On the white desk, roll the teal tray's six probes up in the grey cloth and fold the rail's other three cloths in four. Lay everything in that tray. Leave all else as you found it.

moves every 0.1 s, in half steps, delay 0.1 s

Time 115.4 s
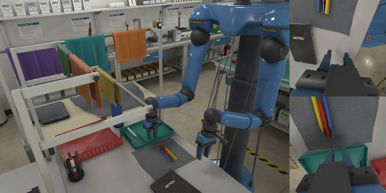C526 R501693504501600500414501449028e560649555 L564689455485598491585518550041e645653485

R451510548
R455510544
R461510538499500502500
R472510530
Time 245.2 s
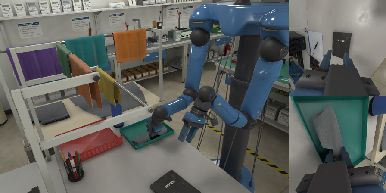C526 R499697523475587543456450574026e567651558 L538652442457587475574549545041e622651477

R500498500500500500513
hold
R500498500
hold
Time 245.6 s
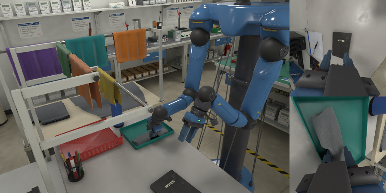C526 R499697523475587543456450574039e567651558 L538652442457587475574549545041e622651477

hold
R500498500
hold
R500498500
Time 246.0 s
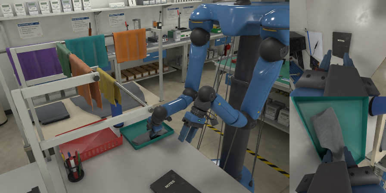C526 R499697523475587543456450574039e567651558 L538652442457587475574549545041e622651477

R503496499499500502503
R502492497496500503500
R503490495495500504500
R504484493495500504500
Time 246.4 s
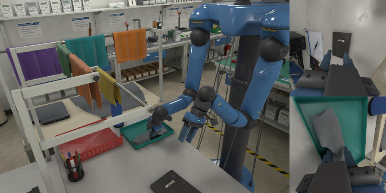C526 R500696522474587542456450575039e567651558 L538652442457587475574549545041e622651477

R506480490497500505500
R507476488496500507500
R509474489494500506500
R509474489495500504500
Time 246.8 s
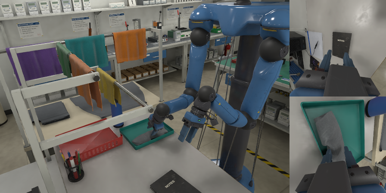C526 R501692520470587539458451576042e568651559 L538652442457587475574549545041e622651477

R509474489495500504500
R506472490489498508500
R506470490483498509500
R509468489483498511500
